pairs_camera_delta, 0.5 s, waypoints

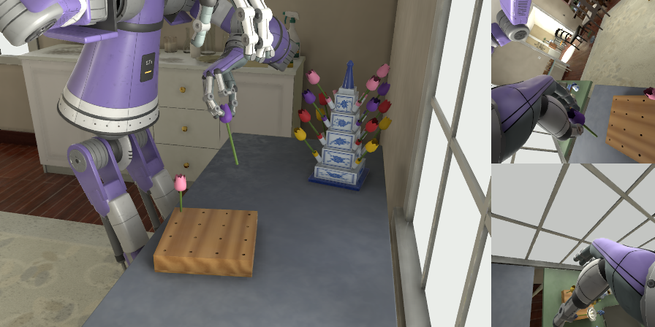R -21 -151 582, -1 92 40, 73 28 -62, 96, tips 15 -12 123, 21 106 124, 4 106 125, -13 107 122. L -46 -116 1020, 17 99 -1, 73 -11 68, 21, tips 15 -29 124, 24 -66 126, 7 -65 125, -10 -40 64. Base. Camera 622, 1 -92 -40

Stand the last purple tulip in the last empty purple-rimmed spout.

R: position x=+0 y=+0 z=+0 rotation rx=-0.1 ry=+0.0 rz=+0.0 | L: position x=+129 y=-145 z=+20 rotation rx=-23.3 ry=+2.4 rz=-13.6 grip=-2 thumb thumb_x=+0 thumb_y=-2 thumb_z=-1 index index_x=+0 index_y=+1 index_z=+0 middle middle_x=+0 middle_y=+1 middle_z=+0 ring ring_x=+0 ring_y=+0 ring_z=+0 | base forward=+0 left=+0 turn_left=+0.0
